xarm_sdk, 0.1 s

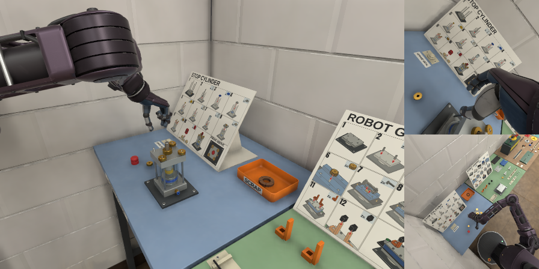R 505 -42 1035, 1 -5 -100, 98 21 0, 33, tips 12 17 105, 20 62 105, 5 62 105, -8 33 55, -18 32 50. Base. Camera 275 -691 1328, 46 77 -44, 86 -52 -1
arm.set_servo_cartesian([505.2, -42.0, 1035.0, 179.9, 3.2, 102.2])
arm.set_gripper_position(343)
arm.move_thumb(12.0, 16.6, 104.6)
arm.move_index(20.2, 61.5, 105.3)
arm.move_middle(5.4, 61.9, 105.3)
arm.move_ring(-8.4, 33.4, 55.0)
arm.move_little(-18.2, 32.4, 49.7)
base.move(0.0, 0.0, 0.0)

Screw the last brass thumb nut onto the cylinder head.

arm.set_servo_cartesian([494.2, 9.6, 1011.2, 180.0, 4.6, 103.2])
arm.set_gripper_position(346)
arm.move_thumb(12.0, 16.3, 104.2)
arm.move_index(20.6, 62.3, 105.2)
arm.move_middle(5.3, 62.4, 105.3)
arm.move_ring(-8.6, 33.5, 54.9)
arm.move_little(-18.0, 32.5, 49.7)
